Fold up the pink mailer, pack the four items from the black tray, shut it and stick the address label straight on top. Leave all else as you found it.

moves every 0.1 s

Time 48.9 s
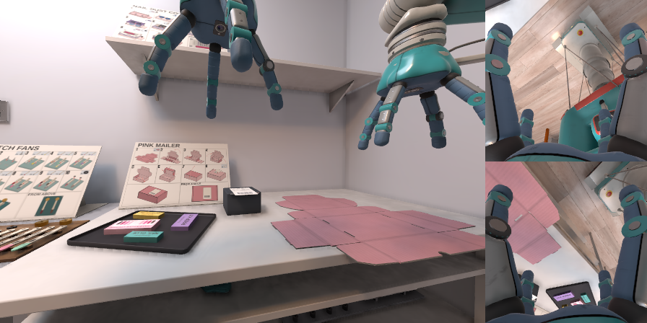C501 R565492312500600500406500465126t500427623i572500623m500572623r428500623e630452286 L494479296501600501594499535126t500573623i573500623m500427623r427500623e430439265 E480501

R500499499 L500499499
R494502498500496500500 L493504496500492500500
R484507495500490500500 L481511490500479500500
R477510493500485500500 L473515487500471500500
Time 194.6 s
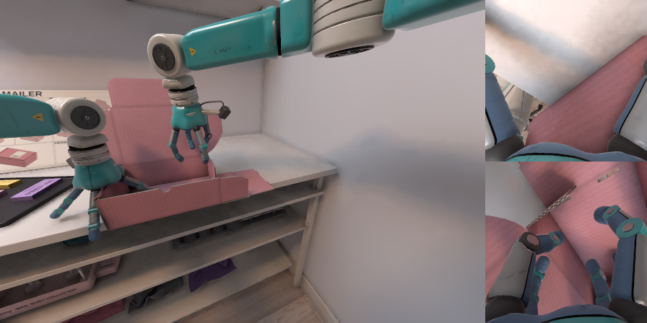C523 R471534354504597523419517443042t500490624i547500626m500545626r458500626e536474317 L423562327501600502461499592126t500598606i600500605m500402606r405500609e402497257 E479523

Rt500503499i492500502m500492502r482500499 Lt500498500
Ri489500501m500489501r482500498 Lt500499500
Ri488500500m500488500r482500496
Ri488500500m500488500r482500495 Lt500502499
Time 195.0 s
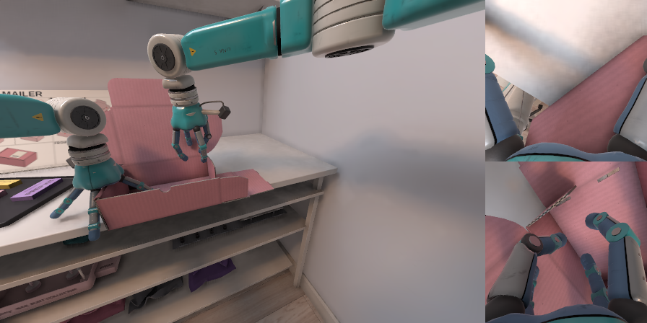C523 R471534354504597523419517443028t500492623i535500627m500533627r438500624e535474317 L423562327501600502461499592126t500596606i600500605m500402606r405500609e402497257 E479523

Ri488500499m500488499r483500494 Lt500503498
Ri488500499m500488499r483500493 Lt500504498
Ri488500498m500488498r483500492 Lt500504497
Ri488500498m500488497r485500492
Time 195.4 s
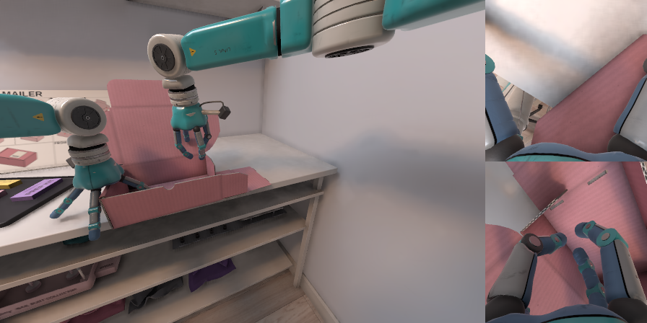C523 R471534354504597523419517443014t500492623i521500626m500519626r421500618e536474317 L423562327501600501461499592126t500600604i600500605m500402606r405500609e402497258 E479523

Ri488500498m500488497r488500494 Lt500499501
Ri490500498r491500495 Lt500497502
R501499499i493500498r492500496
R513497492497498499500r492500495 L501492497t500497502
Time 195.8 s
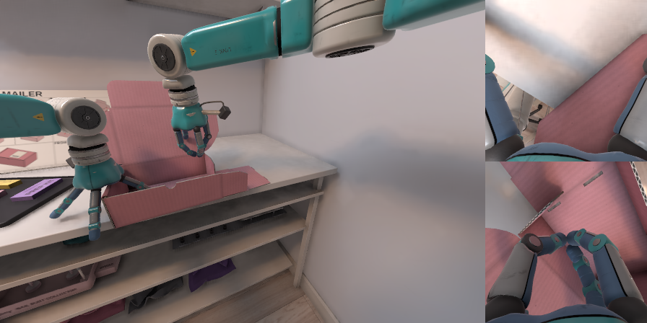C523 R471534353504597523420517443004t500492623i510500624m500509623r411500613e536474317 L423561327501600501461499592126t500598606i600500605m500402606r405500609e402497258 E479523

R527494482493494497500r493500495 L502482495t500496501
R536492477491492497500r493500495 L503474494t500498501
R538492475490492496500 L502472493t500501499
R533493479492493496500r496500497 L502476493t500503498
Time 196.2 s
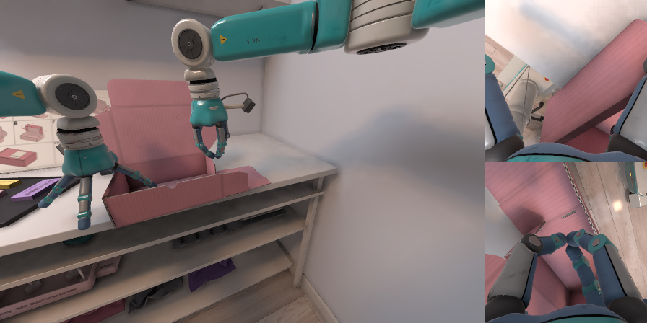C523 R486532344508599511427513433004t500492623i509500624m500509623r402500607e550472322 L424552325500600502461499592126t500596606i600500605m500402606r405500609e398493256 E479523

R518495488495496498500 L501487496
R505498496 L500496498500499500500t500502499
hold
hold
